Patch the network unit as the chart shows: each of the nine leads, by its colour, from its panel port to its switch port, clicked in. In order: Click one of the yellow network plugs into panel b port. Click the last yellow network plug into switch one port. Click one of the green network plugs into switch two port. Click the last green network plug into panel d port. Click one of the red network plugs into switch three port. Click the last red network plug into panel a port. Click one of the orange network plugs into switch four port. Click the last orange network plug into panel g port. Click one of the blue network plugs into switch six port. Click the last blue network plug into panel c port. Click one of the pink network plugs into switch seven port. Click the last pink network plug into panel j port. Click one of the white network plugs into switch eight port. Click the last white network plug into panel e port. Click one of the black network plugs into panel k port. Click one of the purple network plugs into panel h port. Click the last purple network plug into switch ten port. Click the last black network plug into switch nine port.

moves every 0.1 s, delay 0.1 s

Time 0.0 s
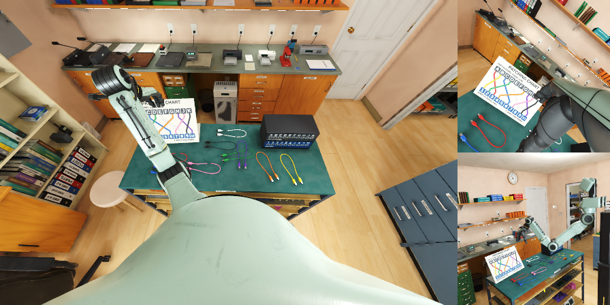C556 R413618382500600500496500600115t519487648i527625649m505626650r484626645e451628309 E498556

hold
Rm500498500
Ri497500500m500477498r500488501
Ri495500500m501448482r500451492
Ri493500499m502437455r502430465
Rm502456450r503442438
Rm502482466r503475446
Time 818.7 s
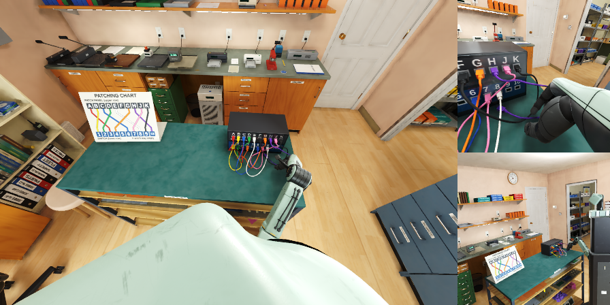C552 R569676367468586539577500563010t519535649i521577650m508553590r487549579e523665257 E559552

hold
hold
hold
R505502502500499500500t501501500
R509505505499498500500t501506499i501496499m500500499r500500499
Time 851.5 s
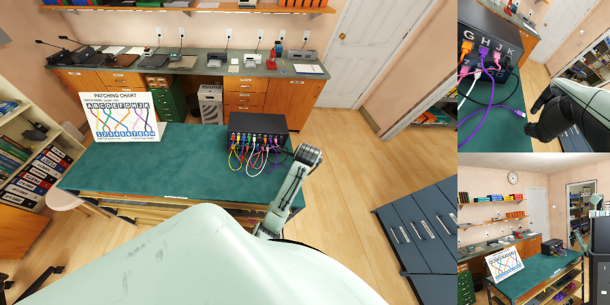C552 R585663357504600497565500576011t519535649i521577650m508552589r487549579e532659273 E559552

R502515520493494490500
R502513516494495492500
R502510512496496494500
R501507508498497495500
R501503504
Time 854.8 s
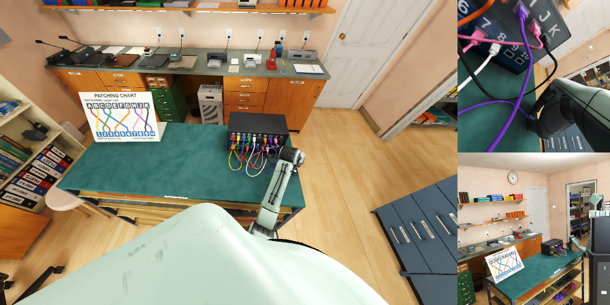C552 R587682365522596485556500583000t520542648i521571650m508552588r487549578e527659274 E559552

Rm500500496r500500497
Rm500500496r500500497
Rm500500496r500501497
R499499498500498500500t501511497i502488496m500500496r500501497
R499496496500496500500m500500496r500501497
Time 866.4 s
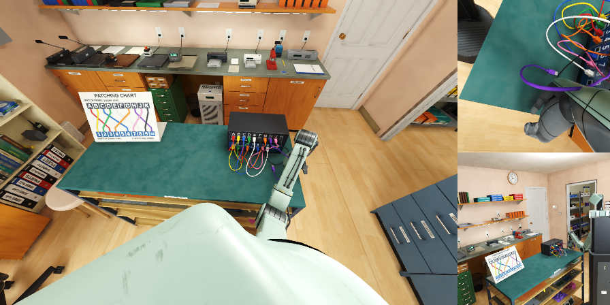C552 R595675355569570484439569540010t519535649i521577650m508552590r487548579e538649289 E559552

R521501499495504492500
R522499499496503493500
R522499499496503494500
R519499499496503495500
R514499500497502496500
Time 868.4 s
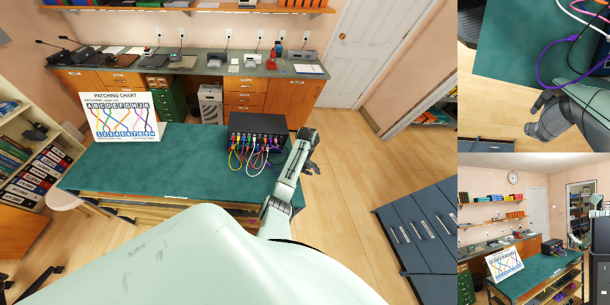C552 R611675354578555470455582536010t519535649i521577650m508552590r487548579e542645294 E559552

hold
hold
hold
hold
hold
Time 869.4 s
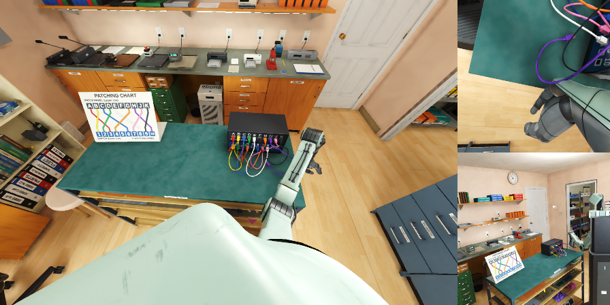C552 R612673354575561475453576545010t519535649i521577650m508552590r487548579e543646292 E559552

R510488497515501506500
R510488496516502507500
R508488496516504508500
R504488498513507509500
R500489500510509511500
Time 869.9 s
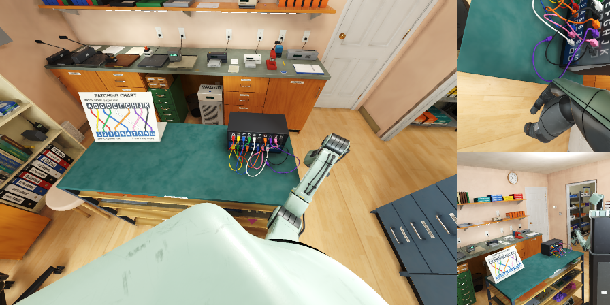C552 R616667353565575491448553567010t519535649i521577650m508552590r487548579e549648285 E559552

R497490500508510512500
R497490500508511512500
R498489500508511512500
R498489499508510512500
R497490499509510512500
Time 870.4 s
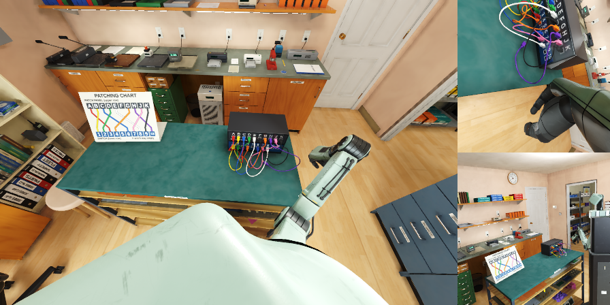C552 R614662353545589494453530583010t519535649i521577650m508552590r487548579e554646283 E559552

R497491499509511512500
R497491499508511513500
R497491499508510513500
R497491499508510512500
R498491498508511512500
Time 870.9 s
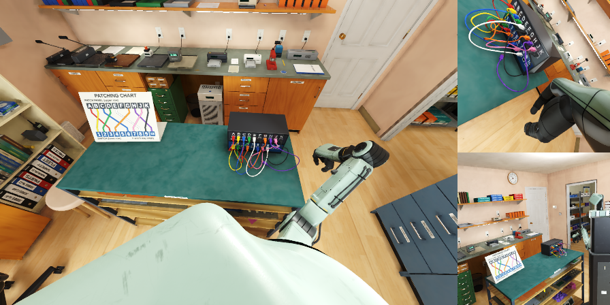C552 R611657353522598502467506594010t519535649i521577650m508552590r487548579e558645279 E559552

R497491498509511512500
R497491498509511512500
R496491499508511512500
R494492499507511512500
R489495499504512511500
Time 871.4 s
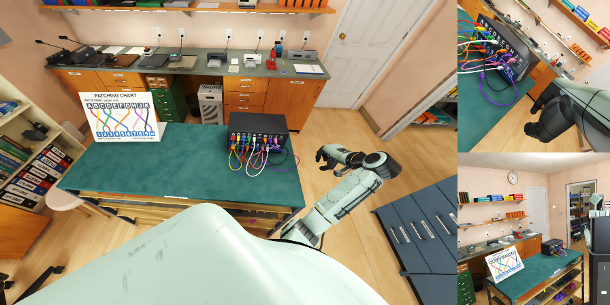C552 R609652353501599515490485598010t519535649i521577650m508552590r487548579e559648274 E559552

R485496499501514511500
R482496499500514511500
R481496499500514511500
R482496499500514511500
R482497499500514511500
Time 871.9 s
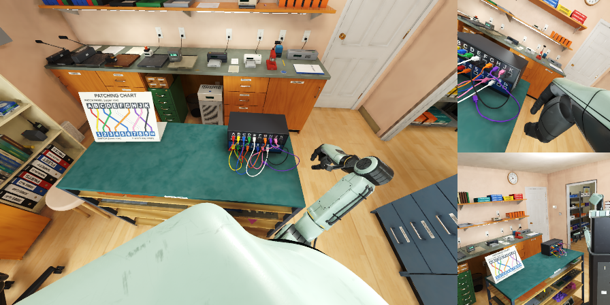C552 R599649352485597519519484597010t519535649i521577650m508552590r487548579e553652271 E559552

R482497499500514511500
R482496499500514511500
R482496499500514511500
R481497499500514512500
R481497498500514512500
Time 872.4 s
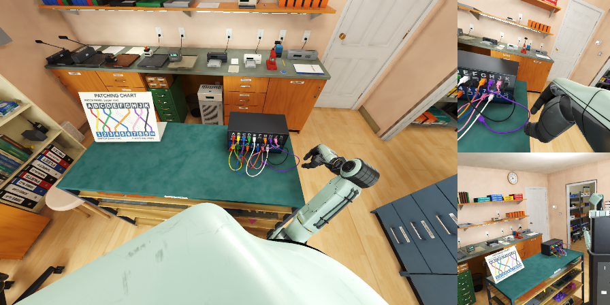C552 R588647352471592526548491587010t519535649i521577650m508552590r487548579e546656268 E559552

R480497499500514511500
R478500502501514509500
R475504506502515507500
R472507509502516505500
R472508510503516503500
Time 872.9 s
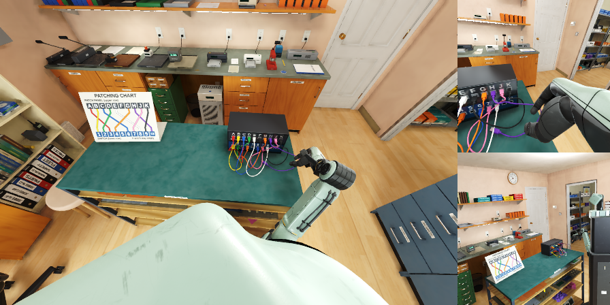C552 R575647354464585538572500570010t519535649i521577650m508552590r487548579e536660265 E559552

R475507509503514502500
R479506508502512502500
R484505506502509501500
R489504504502506501500
R494502502501503501500
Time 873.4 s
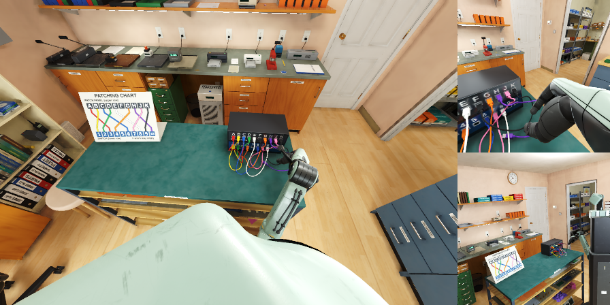C552 R564650359471582549586500551010t519535649i521577650m508552590r487548579e523664259 E559552

R498500501500501500500
hold
hold
R501505500501498501500t500502500i500499500
R502511500502495503500t500501500
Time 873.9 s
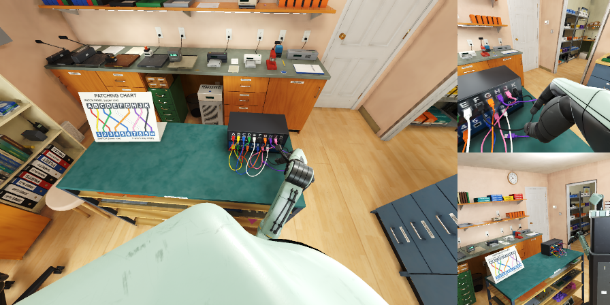C552 R563651359471582550587500550010t520535649i521577650m508552590r487548579e522665258 E559552

R503518499503493504500i500499500
R504522499504491505500
R505527500505489506500
R504532500506489507500
R499536504505491506500
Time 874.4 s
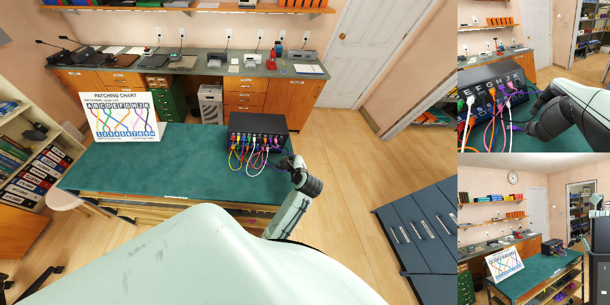C552 R564663359456575549577504564009t520536649i521576650m508552590r487548579e522666253 E559552

R494538508503494503500
R489534511502497501500
R486526512
R487516512
R489509510
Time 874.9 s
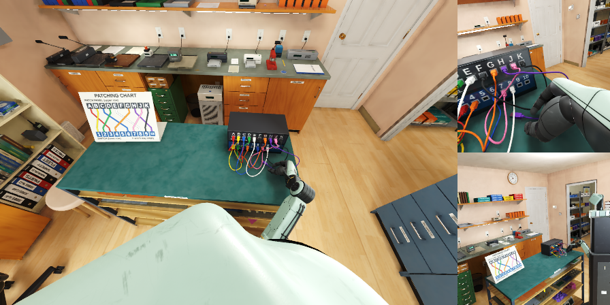C552 R559680364448571548571504570009t520536649i521576650m508552590r487548580e519666249 E559552

R494504506
hold
hold
hold
hold
R497500504
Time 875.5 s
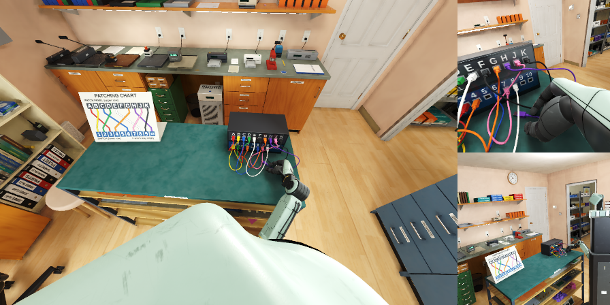C552 R557681367448571549571504570009t520536649i521576650m508552590r487548580e518666249 E559552

R495501508499500501500
R496502510
R498502510
R499501510
R498501510
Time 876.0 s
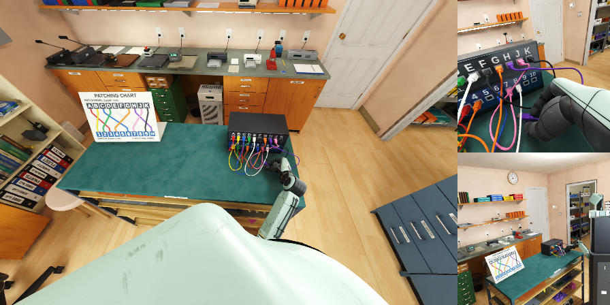C552 R555682371448571548571505570009t520536649i521576650m508552590r487548580e519666251 E559552

R496503509
R496504507
R498502503
hold
hold
Rt500504500i500497500
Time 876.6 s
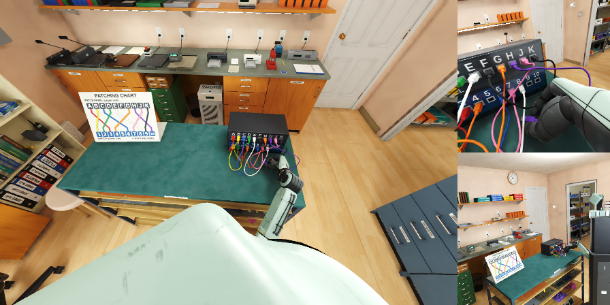C552 R554683375448571548571505570008t520536649i521575650m508552590r487548580e520666253 E559552

Rt500506499i500496500
Rt500506500i500495500
Rt499505500i500495500
Rt500501500i500498500
Rt500506498i501493498m500500498r500500499
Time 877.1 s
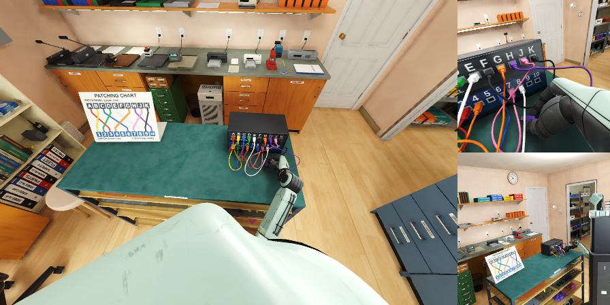C552 R554683375448570548571505570001t520542649i521572651m508552590r487548580e520666253 E559552

Rt501511497i502489497m500499496r500500496
Ri502489497
Rm500500496r500500496
Rm500500496r500500497
Rm500500496r500500497
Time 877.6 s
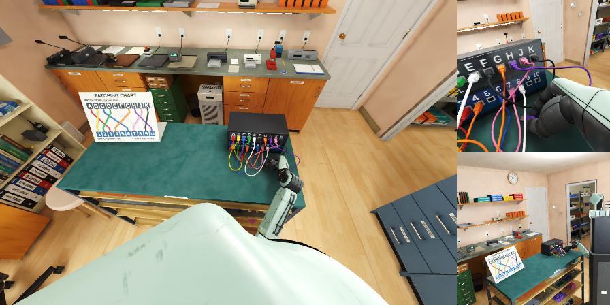C552 R554683375448571548571505570000t520542649i522570651m508552585r487549575e520666253 E559552

Rm500500496r500501497
hold
Rt501513496i502486496m500500496r500501497
Rt501514495i502486495r500501497
Ri502485495m500501497r500501497
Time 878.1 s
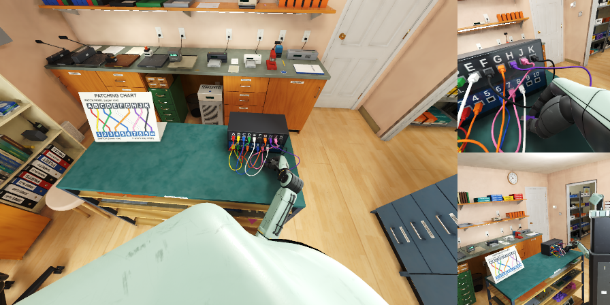C552 R554683375448571548571505570000t520543649i522570651m508552579r487550570e520666253 E559552

Rr500501498
hold
Rt501515496m500501499r500501499
hold
Rt501513496i502487496m500501500r500500501
R500500500t500506498i501494498m500500502r500498505
Rt499498499i499502499m500500507r500497508
Rt499495500i499505500m500499508r500499506
R499499500499500498500i499505500r500499507
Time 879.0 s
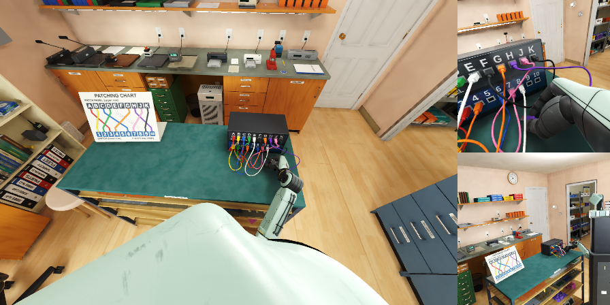C552 R554683375448571548571505570002t520541649i522571650m508553579r487549572e520666253 E559552

R499499501497500496500t499496500r500499505
R499499501496500496500t500499500i499503500m500500503
R500500501495500496500
R500501501496500496500m500500503
R500501500m500500502
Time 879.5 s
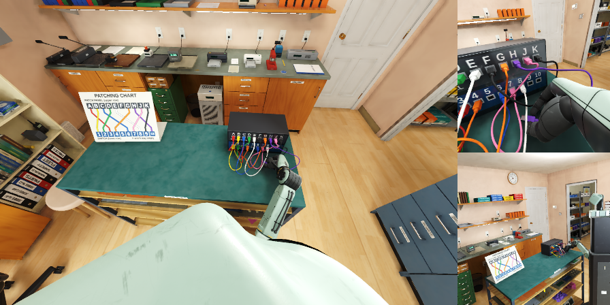C552 R554683375452576544572505570008t519537649i521575650m508553587r487548579e520665255 E559552

Rm500500502
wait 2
Rt500504500i500498500
Rt500505500i500496500
Rt500505500
Rt500505500i501495500
